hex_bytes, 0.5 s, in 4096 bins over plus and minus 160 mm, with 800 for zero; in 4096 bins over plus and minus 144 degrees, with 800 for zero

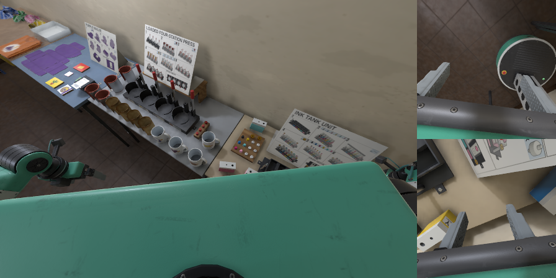R 762 689 132, -1 100 0, 76 1 65, 60. L -481 556 132, 0 100 0, 99 0 11, 110. Base. Head -6 61. Camera 828, 0 87 49, 100 0 0

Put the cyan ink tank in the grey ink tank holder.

6FEBB68F88027FDA3A741803800801800800800000800800800800800
